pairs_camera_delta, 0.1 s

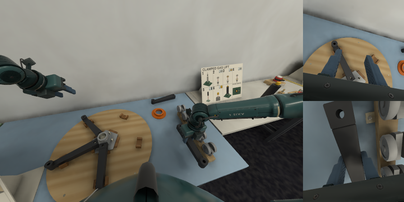R 196 206 540, 0 76 64, 95 -20 23, 32. L -396 -36 470, -2 22 98, 96 -26 7, 48. Base. Camera 580, 0 -77 -64

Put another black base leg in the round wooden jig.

R: position x=+0 y=+0 z=-1 rotation rx=+0.1 ry=+0.0 rz=+0.0 grip=-32 | L: position x=+0 y=+0 z=-2 rotation rx=+0.1 ry=+0.0 rz=+0.0 | base forward=-14 left=-9 turn_left=+3.9
